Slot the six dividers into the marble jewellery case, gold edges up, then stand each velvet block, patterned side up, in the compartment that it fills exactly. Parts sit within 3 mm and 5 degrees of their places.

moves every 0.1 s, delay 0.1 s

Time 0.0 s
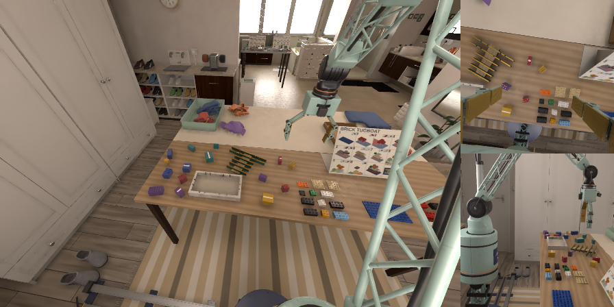C542 R595624411500600500599500487176e574465321

hold
B500505500
B500517500
B500533500
B500545501
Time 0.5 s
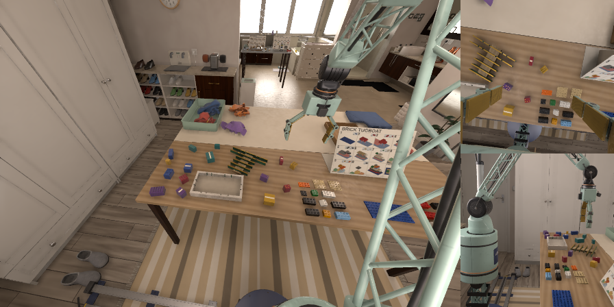C542 R595624411499600500599501487176e574465321

B500549501
B500546501
B500536500
B500520500
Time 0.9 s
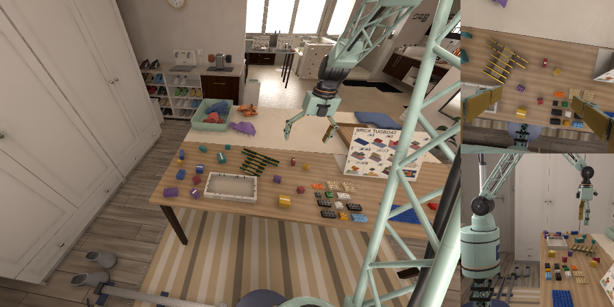C542 R595624411500600500599500487176e574465321

hold
hold
hold
hold
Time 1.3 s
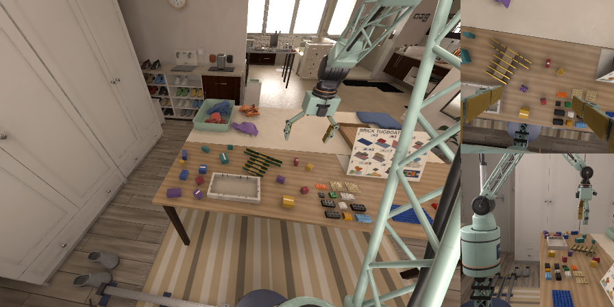C542 R595624411500600500599500487176e574465321

hold
R499501501500499500460
R494507505500495500460
R487515511500491500460
R478527519500484500460
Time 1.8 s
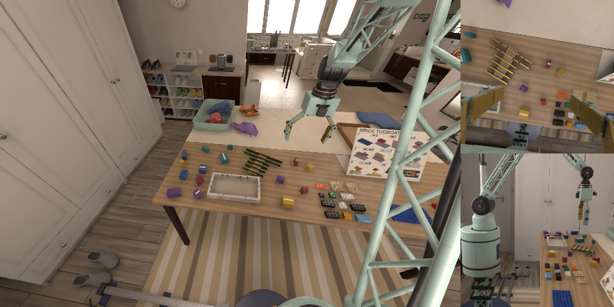C542 R594625412500600500600500492155e573467324

R471535524500478500460
R468539527500476500460
R468539528501475500460
R468539528502475500460
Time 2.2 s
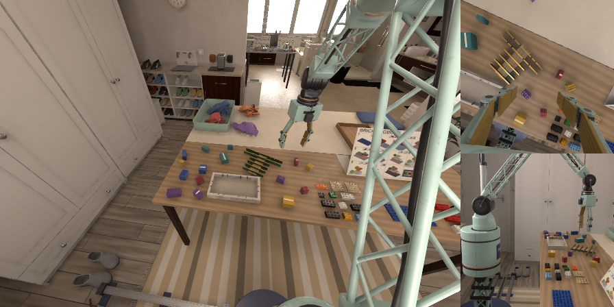C542 R582640422500600498597500522097e568477339

R467539528502475501460
R467540528502475501460
R468539528502476501460
R467539527502476501471
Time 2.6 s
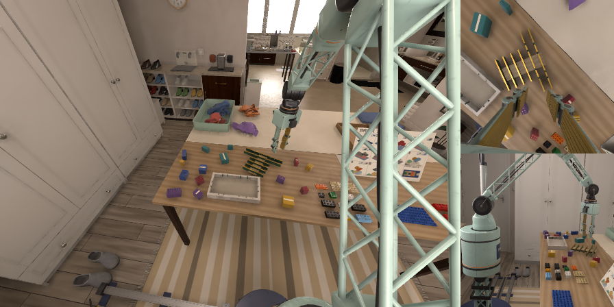C542 R568656433501600498583501556039e561490353

R468538527502476501500
R473534524502479501500
R478528519502483501500
R485519513503488501500
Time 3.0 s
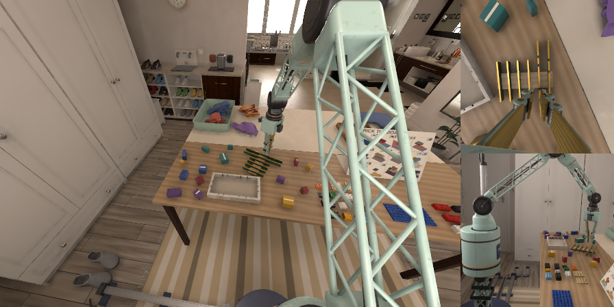C542 R556671443501600498561502579018e554503364

R490514509503491501500
R495509504502495501500
R498506501501497500500
R500501500501499500500
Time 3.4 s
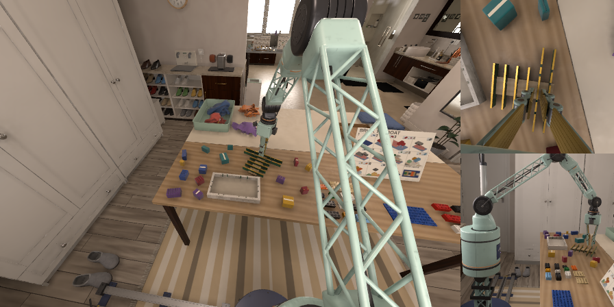C542 R553677447500600499552501585018e552506366

hold
hold
hold
hold
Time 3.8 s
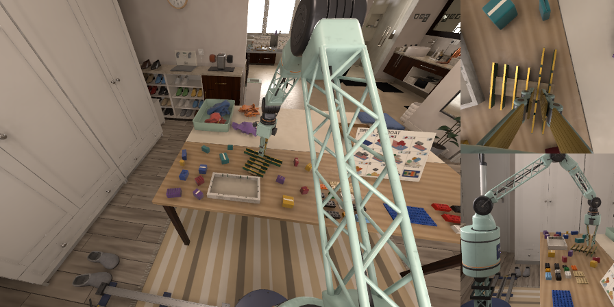C542 R553677447500600500551500586018e553506366

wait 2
R501508500
R502516500
R502519500
R502515500
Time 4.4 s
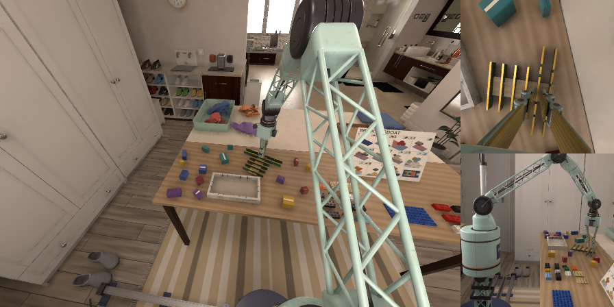C542 R553682447500600499551500586018e553509368

R501510500
R500507500
R499503500
hold
